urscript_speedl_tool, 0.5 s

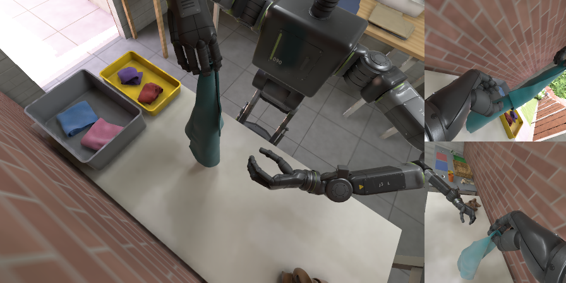R 16 320 325, 22 97 -5, 21 -10 -97, 0, tips 16 50 120, 28 54 125, 4 55 124, -12 50 121, -28 52 109. L 171 541 211, -64 7 77, 77 0 64, 26, tips 15 -26 125, 21 -67 126, 4 -67 125, -12 -68 122, -28 -70 109. Base. Camera 892, 6 90 42, 100 -7 0

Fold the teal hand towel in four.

speedl(in_tool([0.000, 0.000, 0.000, 0.00, 0.00, 0.00]), a=5) # right
rq_move(255) # right
set_thumb([0.000, 0.000, 0.000]) # right
set_index([0.000, 0.000, 0.000]) # right
set_middle([0.000, 0.000, 0.000]) # right
set_ring([0.000, 0.000, 0.000]) # right
set_little([0.000, 0.000, 0.000]) # right
speedl(in_tool([0.000, 0.000, 0.000, 0.00, 0.00, 0.00]), a=5) # left
rq_move(185) # left
set_thumb([0.000, 0.000, 0.000]) # left
set_index([0.000, 0.000, 0.000]) # left
set_middle([0.000, 0.000, 0.000]) # left
set_ring([0.000, 0.000, 0.000]) # left
set_little([0.000, 0.000, 0.000]) # left
set_base([0.000, 0.000, 0.000])
